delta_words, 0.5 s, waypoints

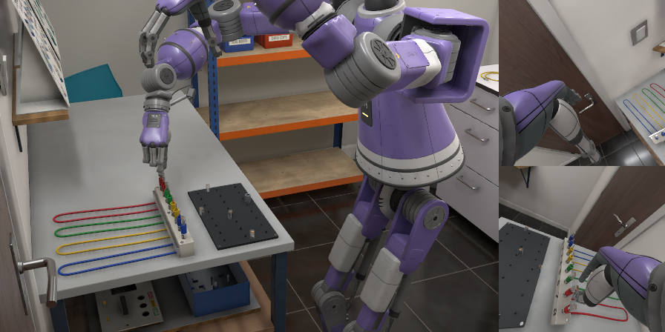R -221 664 1312, 0 100 1, -7 1 -100, 10, tips 15 29 124, 15 65 126, 7 44 74, -10 41 66. L -113 277 968, 0 100 0, 94 0 35, 96, tips 15 12 123, 21 -106 124, 4 -106 125, -13 -107 122. Base. Camera 773, 0 45 89, 100 1 0

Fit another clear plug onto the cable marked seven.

R right 2 down 15 near 2 ccw 20 close 1t500500500i500500500m500500500r500500500 L right 0 tipaway 0 B501500500
